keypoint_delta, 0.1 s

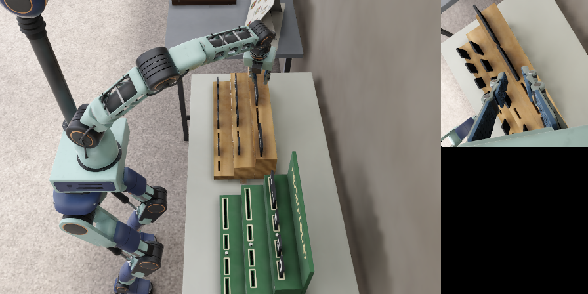R 131 1052 1132, 9 94 34, 96 1 -27, 31. Base. Camera 1310, -1 79 61, 100 1 0

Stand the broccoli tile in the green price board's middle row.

R501505551497500498491500510 B500500500
